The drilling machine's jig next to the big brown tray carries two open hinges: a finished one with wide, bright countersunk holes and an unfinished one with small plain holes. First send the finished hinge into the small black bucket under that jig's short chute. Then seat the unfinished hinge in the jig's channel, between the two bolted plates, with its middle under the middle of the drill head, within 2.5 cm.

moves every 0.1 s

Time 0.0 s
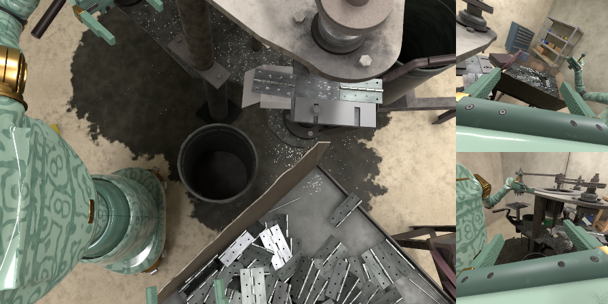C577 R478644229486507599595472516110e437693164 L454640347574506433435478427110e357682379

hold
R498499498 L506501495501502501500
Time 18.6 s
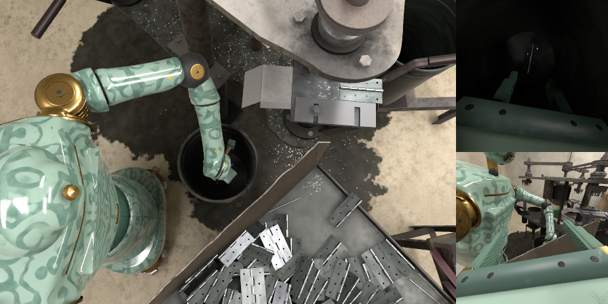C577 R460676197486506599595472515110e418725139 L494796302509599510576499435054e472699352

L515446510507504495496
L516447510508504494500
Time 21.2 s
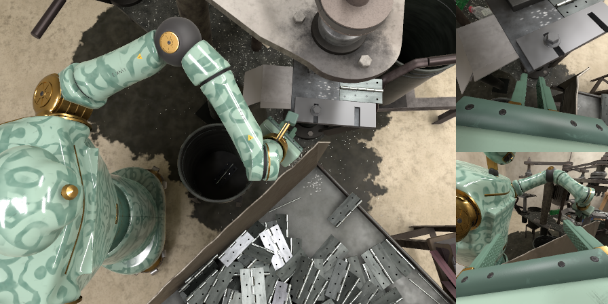C577 R459675197486506599595472515110e418725139 L537706315542572555571512431019e472647340

L501502499
L500502499500502500496
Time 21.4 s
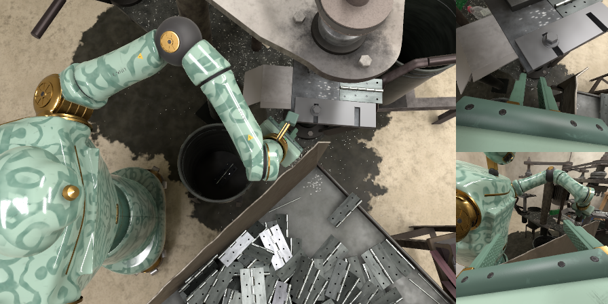C577 R460676197486506599595472515110e418725139 L537706314543572555571511430022e472647340

L498498497500504499500
L496493492500506498496
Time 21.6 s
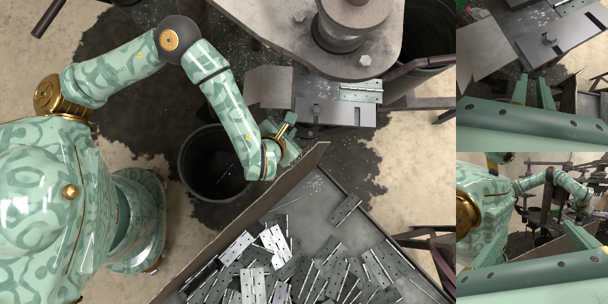C577 R460676198486506599595472515110e418725139 L536706314544571555570512429018e472647341

R500500499 L497484491501506497500
L500475494502505496496
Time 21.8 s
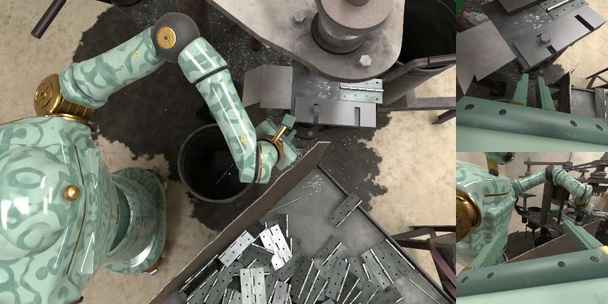C577 R460676197486506599595472515110e418725139 L536702312549569553566511426011e471645341

L512473498502501495500
L525475502502497493497
